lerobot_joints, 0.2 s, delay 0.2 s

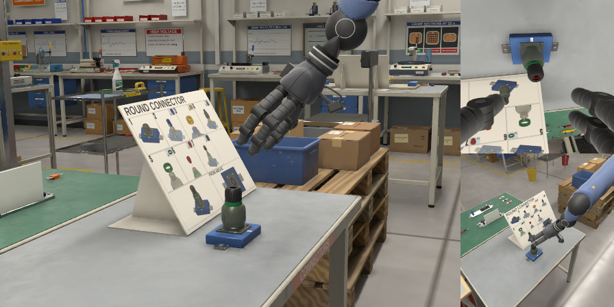R joints 127 27 -110 136 -62 -15 102, 652 13 1050, 56 23 -80, -15 97 18, 79, tips 0 -52 177, 15 50 178, -15 50 178. Torso joints 595. Camera 80 1022 1246, 53 -83 -19, -84 -54 -2
{"j1.pos": 127.3, "j2.pos": 27.1, "j3.pos": -109.8, "j4.pos": 135.6, "j5.pos": -61.9, "j6.pos": -15.3, "j7.pos": 102.4, "grip.pos": 52, "thumb_x.pos": 0.0, "thumb_y.pos": -51.6, "thumb_z.pos": 176.5, "index_x.pos": 15.2, "index_y.pos": 50.4, "index_z.pos": 177.9, "middle_x.pos": -15.2, "middle_y.pos": 50.2, "middle_z.pos": 177.8, "t1.pos": 595.3}

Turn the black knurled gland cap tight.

{"j1.pos": 128.5, "j2.pos": 27.7, "j3.pos": -109.8, "j4.pos": 139.4, "j5.pos": -62.4, "j6.pos": -20.3, "j7.pos": 100.0, "grip.pos": 52, "thumb_x.pos": 0.0, "thumb_y.pos": -51.7, "thumb_z.pos": 176.5, "index_x.pos": 15.2, "index_y.pos": 50.4, "index_z.pos": 178.0, "middle_x.pos": -15.2, "middle_y.pos": 50.3, "middle_z.pos": 177.9, "t1.pos": 596.6}
